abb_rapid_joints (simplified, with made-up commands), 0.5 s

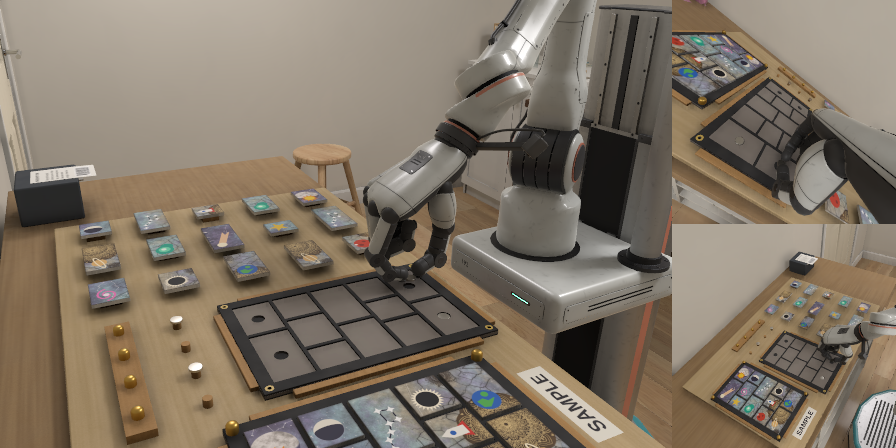R joints -29 -16 136 -46 37 48, 473 173 31, 1 0 -100, 100 -4 1, 0, tips 24 51 155, 26 81 157, 9 63 94, -14 60 84, -30 57 76. Torso joints 380. Base. Camera 910 821 442, -41 -82 -39, -89 45 0
MoveAbsJ [-29.1,-15.6,135.5,-45.6,37.1,47.9], v10, fine, tool0;
g_MoveTo 0.0;
Set_thumb [24.3,51.5,155.0];
Set_index [25.7,80.6,157.1];
Set_middle [9.3,62.5,94.2];
Set_ring [-13.9,59.6,83.8];
Set_little [-30.1,57.3,75.6];
Set_torso [380.3];
Set_base [0.0,0.0,0.0];

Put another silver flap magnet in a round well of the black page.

MoveAbsJ [-29.0,-15.1,135.5,-45.4,36.8,48.0], v10, fine, tool0;
Set_thumb [24.9,55.4,153.0];
Set_index [26.5,77.4,155.3];
Set_middle [9.2,62.5,94.4];
Set_ring [-14.1,59.9,83.7];
Set_little [-29.6,57.3,75.5];
Set_base [-0.1,-0.2,0.0];
